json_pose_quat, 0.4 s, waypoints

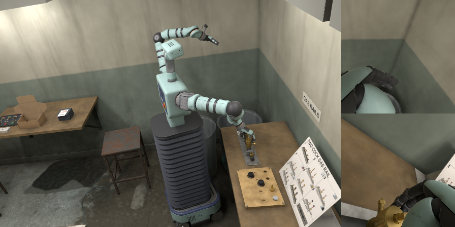R 395 -330 79, 0 1 -100, 71 -71 0, 31, tips 13 14 105, 19 58 106, 3 58 105. L 428 237 597, 65 -54 -53, -41 -84 36, 81, tips 13 10 103, 18 -89 104, 3 -89 105. Base. Camera -292 -1665 1287, 12 84 -53, 96 -24 -16
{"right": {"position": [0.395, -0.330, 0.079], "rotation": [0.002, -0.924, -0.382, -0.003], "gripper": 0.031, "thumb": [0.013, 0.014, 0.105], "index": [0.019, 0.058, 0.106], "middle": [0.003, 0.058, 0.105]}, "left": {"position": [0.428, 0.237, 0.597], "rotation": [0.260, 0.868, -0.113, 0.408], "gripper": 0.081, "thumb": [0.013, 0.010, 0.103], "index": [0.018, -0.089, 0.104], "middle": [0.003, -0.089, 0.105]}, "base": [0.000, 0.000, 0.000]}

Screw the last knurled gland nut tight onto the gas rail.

{"right": {"position": [0.394, -0.328, 0.078], "rotation": [-0.001, -0.963, -0.270, -0.002], "gripper": 0.016, "thumb": [0.016, 0.043, 0.097], "index": [0.017, 0.037, 0.099], "middle": [0.004, 0.050, 0.102]}, "left": {"position": [0.427, 0.237, 0.597], "rotation": [0.260, 0.867, -0.114, 0.408]}}
